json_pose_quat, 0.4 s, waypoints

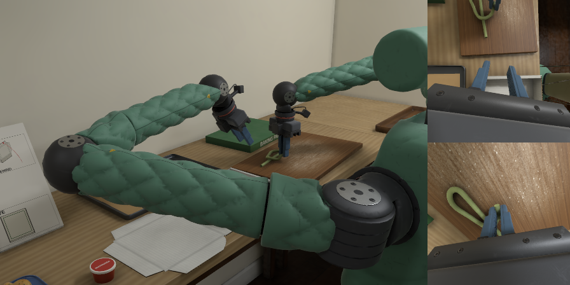R 665 -244 50, -1 0 -100, -100 7 1, 9. L 636 -28 158, -3 -57 -82, -100 6 0, 34. Camera -317 882 599, 73 -60 -32, -64 -77 -2
{"right": {"position": [0.665, -0.244, 0.050], "rotation": [0.002, 0.680, -0.733, -0.002], "gripper": 0.009}, "left": {"position": [0.636, -0.028, 0.158], "rotation": [0.217, 0.655, -0.694, 0.205], "gripper": 0.034}}

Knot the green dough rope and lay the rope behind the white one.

{"right": {"position": [0.677, -0.266, 0.032], "rotation": [0.002, 0.770, -0.639, 0.000], "gripper": 0.019}, "left": {"position": [0.636, -0.028, 0.157]}}
